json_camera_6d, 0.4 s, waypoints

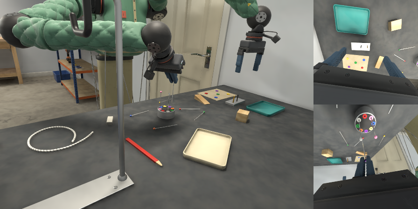R 64 -95 717, 31 48 82, -88 -18 44, 5. L 404 -159 844, -5 93 37, -87 14 -46, 110. Camera 327, 5 -93 -37
{"right": {"position": [0.064, -0.095, 0.717], "rotation": [-0.360, 0.860, -0.361, -0.879, -0.183, 0.440], "gripper": 0.005}, "left": {"position": [0.404, -0.159, 0.844], "rotation": [0.483, 0.347, -0.804, -0.874, 0.144, -0.464], "gripper": 0.110}}

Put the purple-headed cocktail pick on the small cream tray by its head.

{"right": {"position": [0.103, -0.069, 0.653], "rotation": [-0.283, 0.611, -0.739, -0.947, -0.058, 0.315], "gripper": 0.000}, "left": {"position": [0.405, -0.158, 0.845], "rotation": [0.483, 0.346, -0.804, -0.874, 0.142, -0.464], "gripper": 0.110}}
